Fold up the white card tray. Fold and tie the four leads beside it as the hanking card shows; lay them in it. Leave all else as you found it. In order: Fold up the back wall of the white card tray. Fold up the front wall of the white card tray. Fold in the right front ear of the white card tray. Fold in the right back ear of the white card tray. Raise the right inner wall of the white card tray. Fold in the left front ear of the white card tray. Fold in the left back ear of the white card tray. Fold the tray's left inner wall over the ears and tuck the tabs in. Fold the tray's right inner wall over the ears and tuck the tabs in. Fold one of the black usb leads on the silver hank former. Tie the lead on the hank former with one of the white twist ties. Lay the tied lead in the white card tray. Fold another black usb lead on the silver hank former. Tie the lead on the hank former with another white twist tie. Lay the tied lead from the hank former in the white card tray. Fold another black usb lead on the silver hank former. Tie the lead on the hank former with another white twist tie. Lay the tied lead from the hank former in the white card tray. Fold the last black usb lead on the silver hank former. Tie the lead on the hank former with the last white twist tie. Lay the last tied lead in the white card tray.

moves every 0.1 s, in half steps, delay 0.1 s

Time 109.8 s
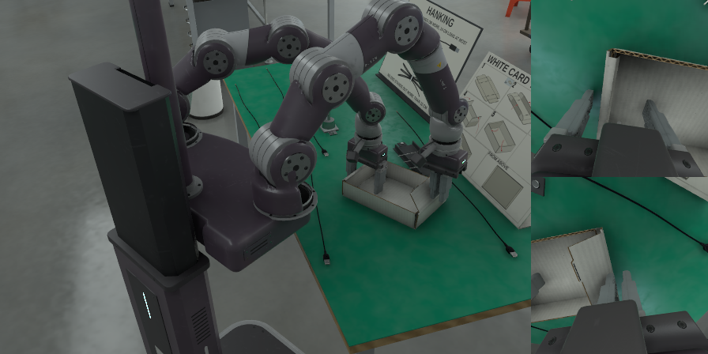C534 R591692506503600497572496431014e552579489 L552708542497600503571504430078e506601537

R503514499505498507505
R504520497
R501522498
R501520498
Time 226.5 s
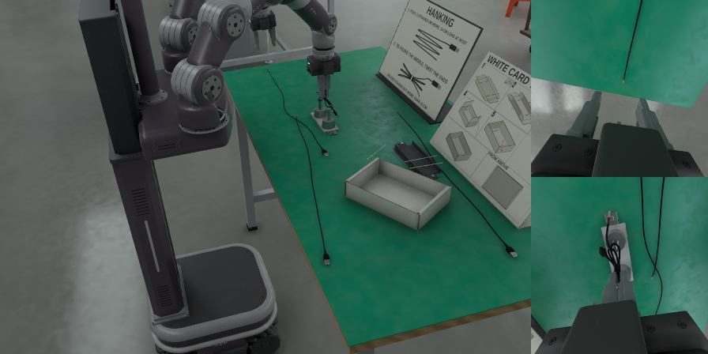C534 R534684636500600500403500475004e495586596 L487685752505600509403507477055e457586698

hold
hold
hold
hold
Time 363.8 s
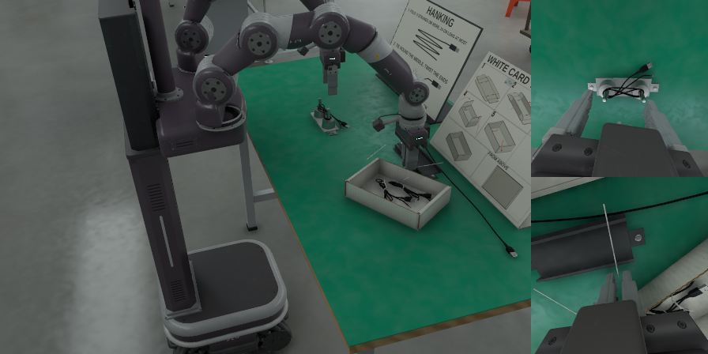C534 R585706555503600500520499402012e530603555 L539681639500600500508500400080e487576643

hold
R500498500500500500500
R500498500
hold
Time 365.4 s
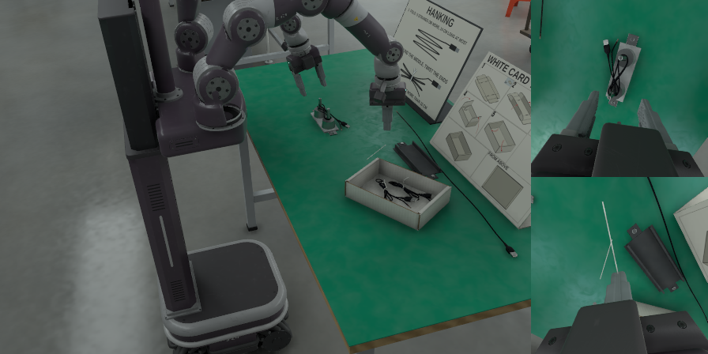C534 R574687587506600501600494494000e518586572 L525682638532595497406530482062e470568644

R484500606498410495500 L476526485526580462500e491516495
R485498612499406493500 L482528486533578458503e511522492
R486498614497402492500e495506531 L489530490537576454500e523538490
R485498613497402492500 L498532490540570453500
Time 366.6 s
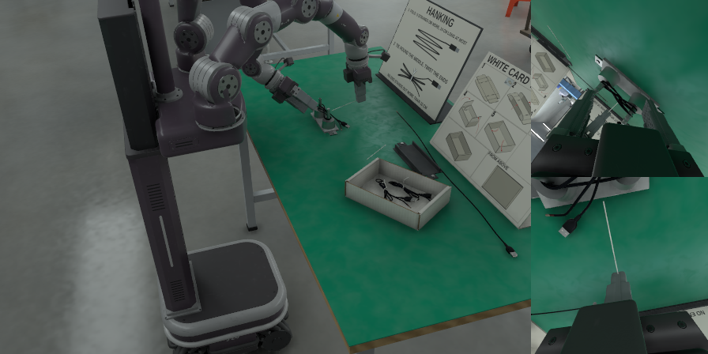C534 R565699647512599510464495593000e515603604 L523695634575565488468551580076e479588641

L498498499
R497498496500500500500
R499498497500500500500
hold
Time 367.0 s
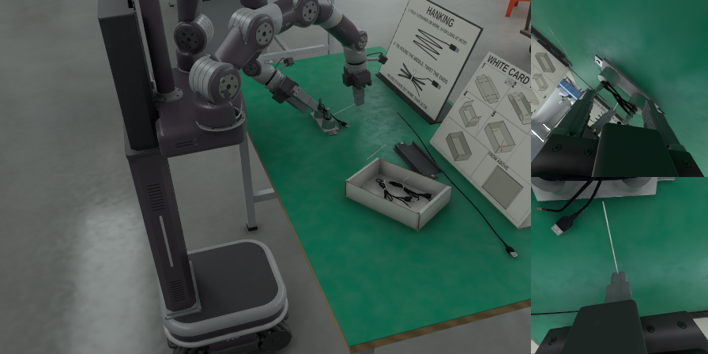C534 R565699648512599510462495593000e515604604 L523695634575566488468551580076e479588641

hold
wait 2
R499498497 L499500497
hold
hold
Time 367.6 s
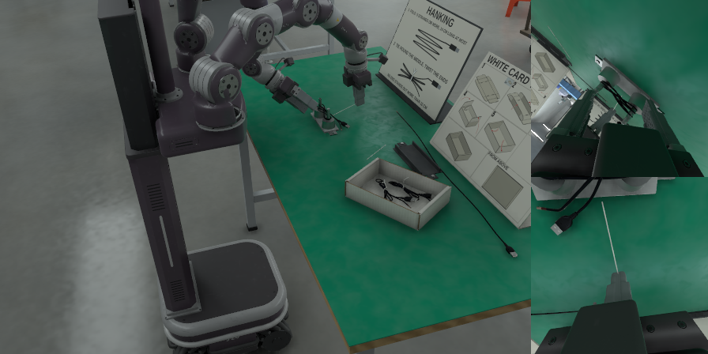C534 R565699648512599510463495593000e515604604 L523695634575566488468551580076e479588641

hold
R464506486495500506500
R432514474489498512500
R425516471489498512500
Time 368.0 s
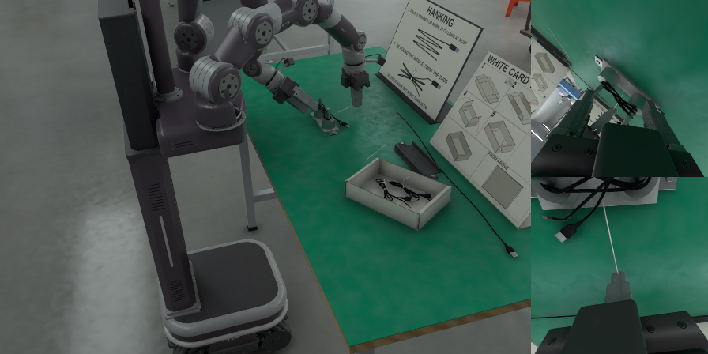C534 R559701645508599507462497593000e513602604 L523695634575566488468551580076e479588641

R435514473490500511500
R440512476493500510500
R447510480494500508500
R466506487495500506500
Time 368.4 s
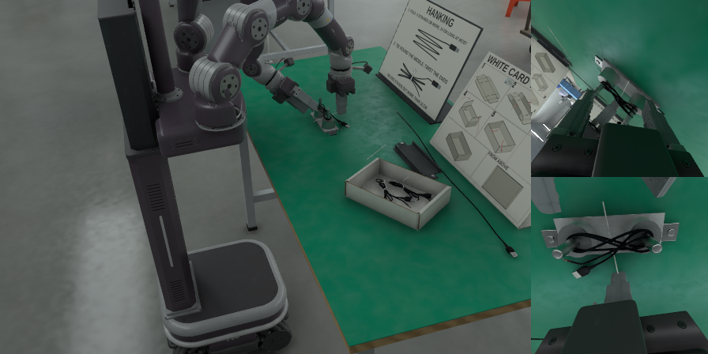C534 R546704640501600501462500593000e510599604 L523695634575566488468551580076e479588641

hold
R496500498
hold
R499498497
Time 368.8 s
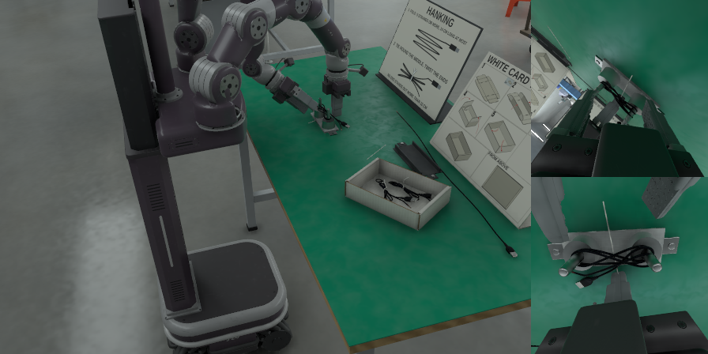C534 R545705640500600500462500593000e509599605 L523695634575566488468551580076e479588641

L499500497500500500468
L503508499501502503500
L506520501504502506460
L510528503504502506473
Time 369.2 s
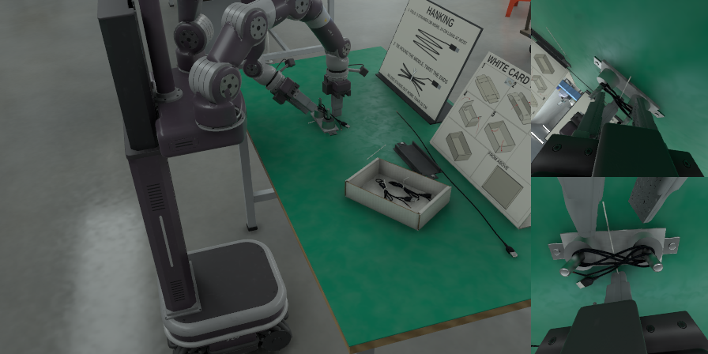C534 R545704640500600500462500593000e509599605 L525698634573568488468549581019e480589641

L513528502504502506482
L516528499
L522524496
L515516497
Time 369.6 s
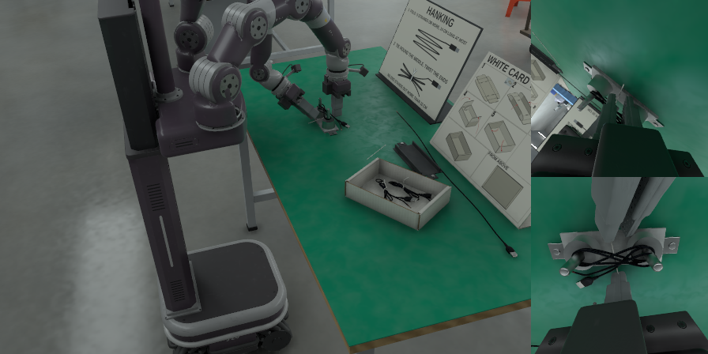C534 R545705640500600500462500593000e509599605 L529704634571569488467548582013e485594641

hold
hold
L498498499500500500486
hold
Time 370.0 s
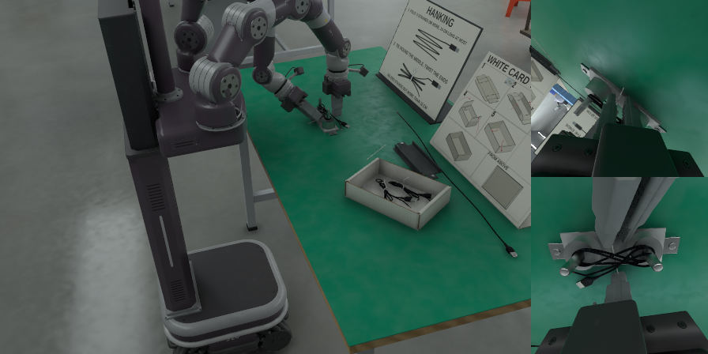C534 R545704640500600500462500593000e509599605 L529705634571569488467548582002e485595641

hold
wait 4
L496498498
L495496497
hold
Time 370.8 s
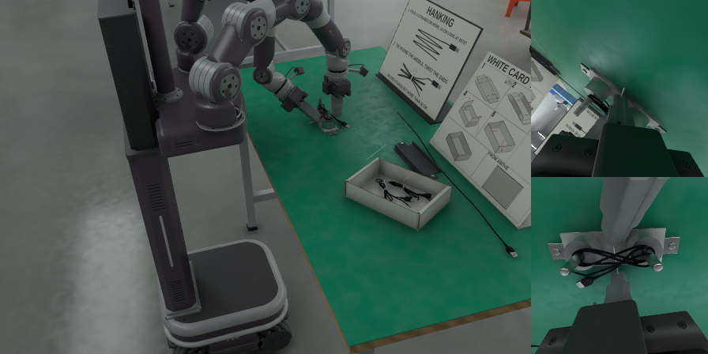C534 R545705639500600500462500593000e509599605 L529704634571569488467548582000e485595641

hold
hold
R498498499 L496496498
R496496498 L494492499
R496494498501502498500 L496490500491492500500
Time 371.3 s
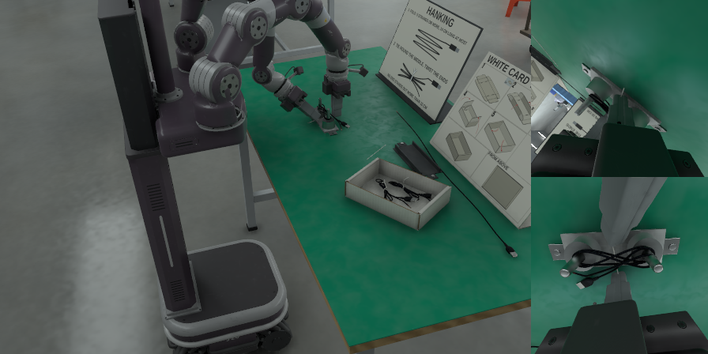C534 R545704639500600500462500593000e509599605 L528704634571569488467548581000e484594640

R496490498 L497492501481482502500
R496488498 L497492501469470504500
R496486498 L499494502460462504500
R496486498 L500496500453456505500
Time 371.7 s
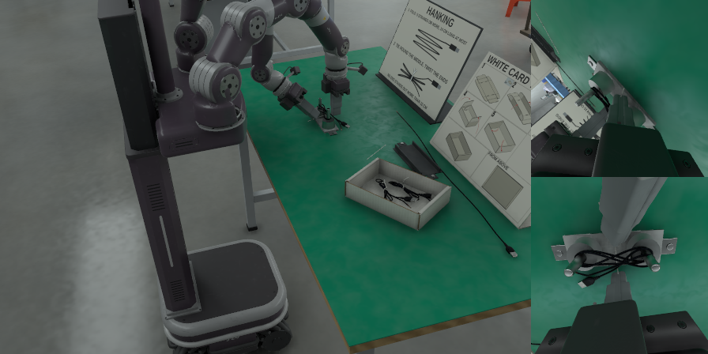C534 R544702639501600500463500593000e508597604 L528703634572568488452562562000e484594641

R498488499 L500498500450454506500
R498488499 L498498499449454508500
R496488498 L497498501449454508500
R496488498501500498500 L497498501449454508500
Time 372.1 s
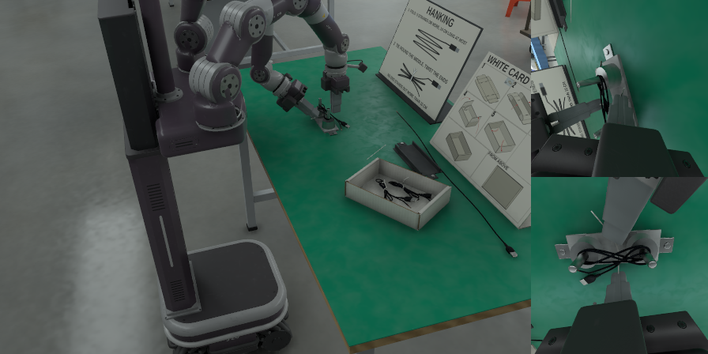C534 R544700639501600500463500593000e508595603 L528702634573567488435574517000e484594641

R496490498 L498498499449454508500
R496490498 L498498499449454508500
R496488498 L500498500450454506500
R496488498 L500500500448454505500
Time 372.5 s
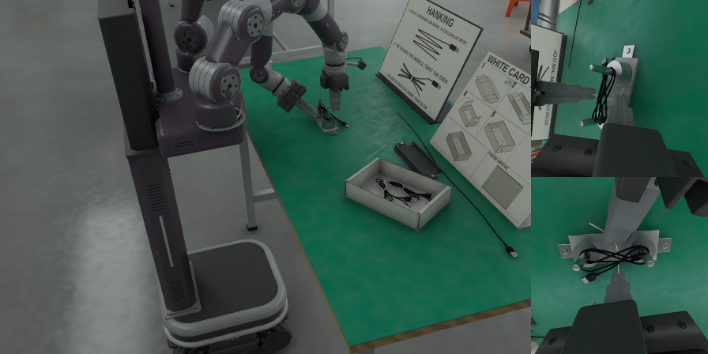C534 R544698639501600501463500593000e507593603 L528702635574566488435566462000e484595641

R495488497 L498500499448456505500
R495490497 L498498499447456507500
R495488497 L500498500447456507500
R491486495 L503500499444454507500
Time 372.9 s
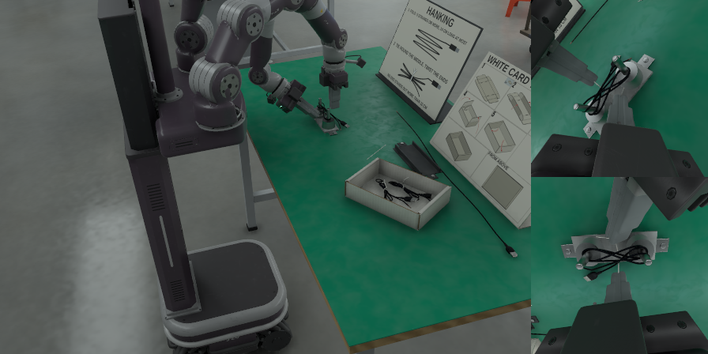C534 R543696639501600501463500593000e506592602 L528703635575564487449545426000e485596641

R489484495 L503500499443452507500
R487486491 L504498500445454506500
R487488491499500502500 L504496500453460505500
R486492488 L506496501460468504500
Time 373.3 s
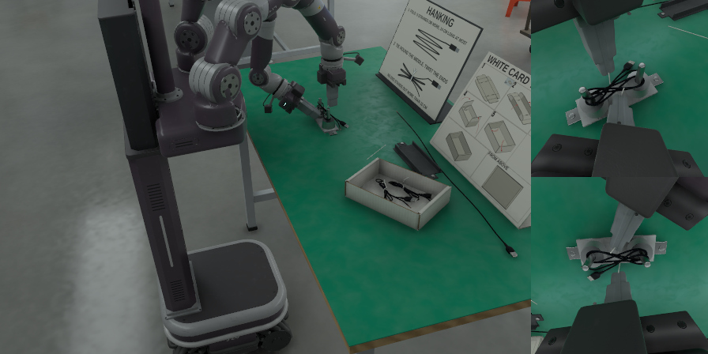C534 R541694637501600500463500593000e504589601 L529703635577563488477510403000e485597641

R486494488499500502500 L506498501468476501500
R484500487 L504498502481486502500
R482504486
R480508485
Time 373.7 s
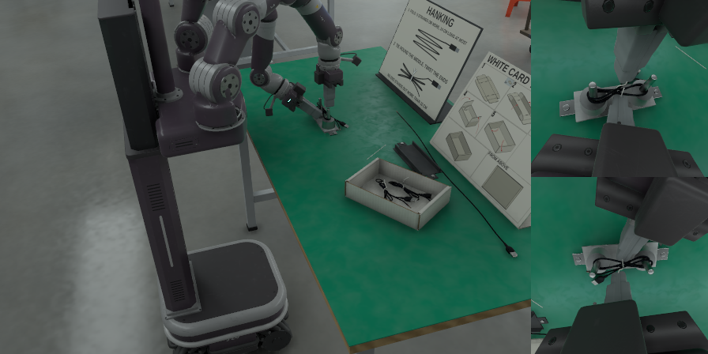C534 R538694635500600500463500593000e503587600 L531702635578562487488494401000e486597642

R483510489
R495502497
R505494503500500500512
R507492504
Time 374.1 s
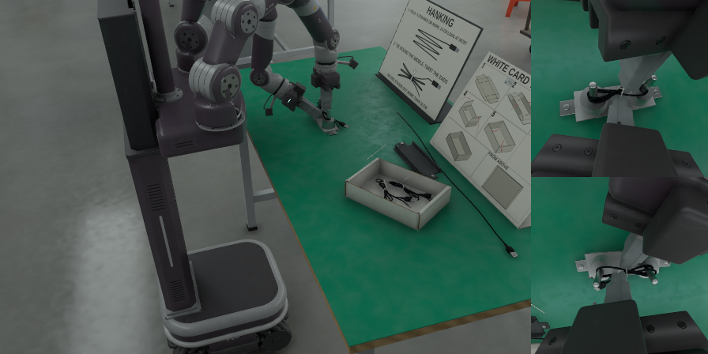C534 R537694634500600500463500593012e503587600 L530702635578562487488495401000e486597642

hold
hold
R498496499500500500510
R496486500500506500500
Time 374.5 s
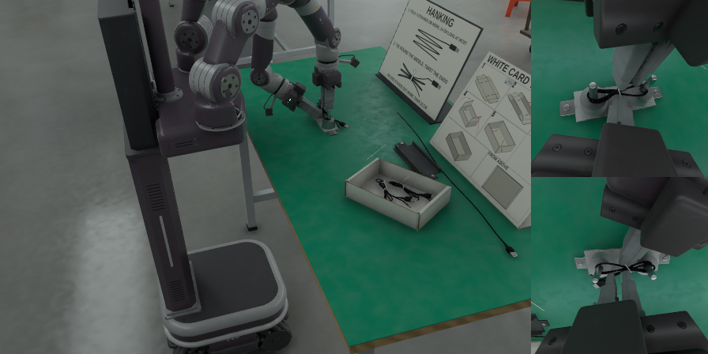C534 R537694634500600500463500593022e503587600 L530702635578562487488495401000e486597642

R491478500500512500500
R485482503500520500500
R482490504500524500500
R487496504500516500500
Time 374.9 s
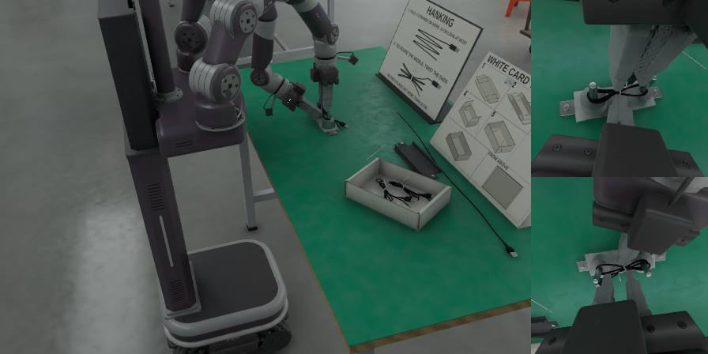C534 R535691635500600500475500597022e501584599 L530702635578562487488495401000e486597642

R493498501500506500503
hold
hold
hold
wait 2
